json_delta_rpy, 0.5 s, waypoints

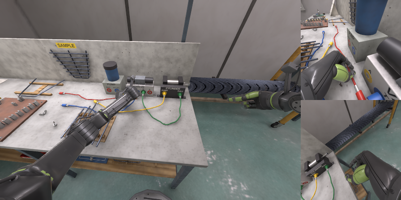R 517 -333 207, 39 70 -59, 67 -66 -34, 14, tips 15 26 125, 15 67 125, 6 43 74, -10 40 66, -21 39 59. L 688 256 16, 58 0 -81, -2 -100 -1, 0, tips 15 -37 124, 16 -57 125, 6 -43 74, -10 -40 66, -22 -39 59. Base. Camera 106 7 552, 72 8 -69, 10 -99 0

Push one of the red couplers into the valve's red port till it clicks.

{"right": {"position": {"x": 0.3, "y": -0.2, "z": -0.1}, "thumb": {"thumb_x": 0.1, "thumb_y": -0.3, "thumb_z": -0.1}, "index": {"index_x": -0.1, "index_y": -0.3, "index_z": -0.1}, "middle": {"middle_x": -0.1, "middle_y": 0.1, "middle_z": 0.3}, "ring": {"ring_x": 0.0, "ring_y": 0.0, "ring_z": 0.1}, "little": {"little_x": -0.5, "little_y": 0.0, "little_z": 0.1}}, "left": {"position": {"x": -28.4, "y": -2.9, "z": -0.2}, "rotation": {"roll": 0.0, "pitch": 0.1, "yaw": 0.1}, "thumb": {"thumb_x": 0.1, "thumb_y": -1.0, "thumb_z": 0.0}, "index": {"index_x": -0.1, "index_y": 1.1, "index_z": -0.2}, "middle": {"middle_x": 0.0, "middle_y": -0.1, "middle_z": -0.4}, "ring": {"ring_x": 0.0, "ring_y": 0.0, "ring_z": 0.4}, "little": {"little_x": 0.1, "little_y": -0.1, "little_z": 0.5}}, "base": {"forward": 0.1, "left": -0.1, "turn_left": 0.0}}
